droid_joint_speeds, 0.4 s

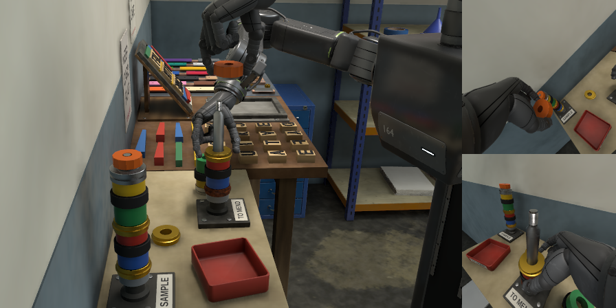R joints 106 60 -105 128 -116 44 -86, 484 -97 984, 0 59 -81, 100 -1 0, 41, tips 12 3 105, 13 75 105, 5 36 62, -8 34 54, -18 33 48. L joints 135 35 -105 87 107 -71 30, 549 120 1194, 0 0 -100, -93 36 0, 20, tips 14 -17 105, 13 -61 105, 5 -37 53, -8 -36 47, -18 -35 42. Torso joints 643. Base. Camera 782 724 1346, -34 -86 -39, -93 36 3

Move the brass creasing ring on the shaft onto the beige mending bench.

[0.00, -0.01, 0.00, 0.00, -0.01, 0.01, 0.02, 0.54, 0.000, 0.010, 0.000, 0.000, -0.013, 0.000, 0.000, 0.000, 0.000, 0.000, 0.001, 0.002, 0.002, 0.000, 0.005, 0.00, 0.00, 0.00, 0.00, 0.00, 0.00, 0.00, 0.94, 0.000, 0.000, 0.000, 0.000, 0.000, 0.000, 0.000, 0.000, 0.000, 0.000, 0.000, 0.000, 0.000, 0.000, 0.000, 0.000, 0.000, 0.000, 0.000]
